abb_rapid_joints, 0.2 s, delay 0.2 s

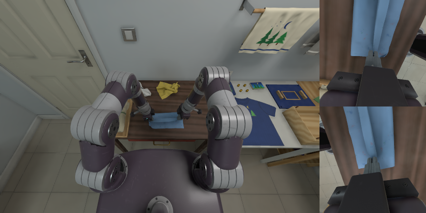R joints 0 41 37 88 44 18 -136, 425 -139 830, 0 21 -98, 100 6 1, 3. L joints -13 36 47 82 46 16 -119, 416 61 829, 2 -21 -98, -100 -5 -1, 2. Torso joints 765. Base. Head 0 57. Camera 13 0 1627, 54 0 -84, 0 -100 0
T_ROB_R: MoveAbsJ [-0.5,41.3,37.3,88.2,44.2,17.7,-135.7], vmax, fine, tool0;
T_ROB_R: g_MoveTo 2.7;
T_ROB_L: MoveAbsJ [-13.2,35.8,47.5,81.7,46.3,15.6,-118.6], vmax, fine, tool0;
T_ROB_L: g_MoveTo 2.1;
Set_torso [765.0];
Set_base [0.0,0.0,0.0];
Set_head [0.1,57.3];

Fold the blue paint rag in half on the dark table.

T_ROB_R: MoveAbsJ [-0.2,39.2,48.0,82.4,54.4,15.2,-146.6], vmax, fine, tool0;
T_ROB_R: g_MoveTo 5.1;
T_ROB_L: MoveAbsJ [-14.4,33.6,58.3,75.3,55.2,13.2,-126.2], vmax, fine, tool0;
T_ROB_L: g_MoveTo 0.0;
